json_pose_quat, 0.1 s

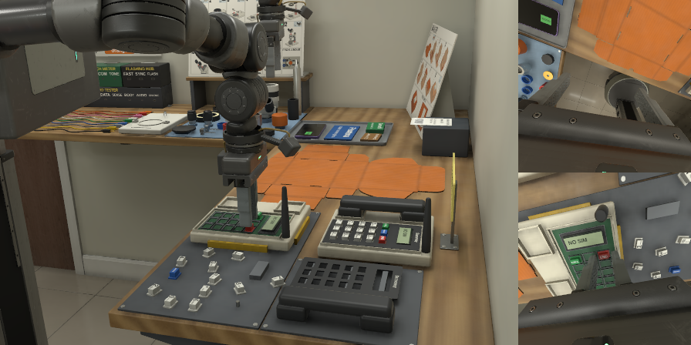R 513 -133 855, 0 0 -100, -12 -99 0, 24. L 495 396 1029, 0 0 -100, 0 -100 0, 110. Base. Camera 691 -1047 1240, -16 94 -31, 99 15 -5
{"right": {"position": [0.513, -0.133, 0.855], "rotation": [0.001, -0.998, 0.058, 0.000], "gripper": 0.024}, "left": {"position": [0.495, 0.396, 1.029], "rotation": [0.000, 1.000, 0.000, 0.000], "gripper": 0.110}, "base": [0.000, 0.000, 0.000]}

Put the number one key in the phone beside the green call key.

{"right": {"position": [0.512, -0.147, 0.862], "rotation": [0.001, -0.997, -0.080, 0.000]}, "left": {"position": [0.494, 0.396, 1.029]}}
